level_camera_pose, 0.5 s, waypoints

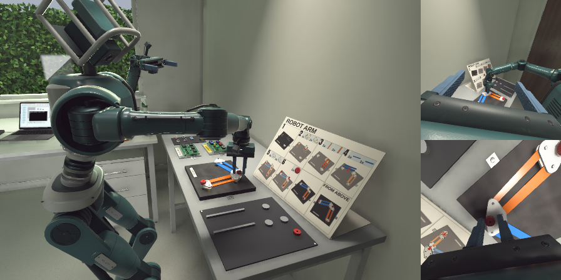R 130 469 873, 0 100 0, -99 0 11, 28. L -206 70 1131, 80 7 -60, -60 12 -79, 110. Base. Camera 523, 1 36 93, 100 -2 0
R533617468500600500401500511028 L448517533580507440440512421110 B500500500

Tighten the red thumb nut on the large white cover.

R533617468500600500430500429028
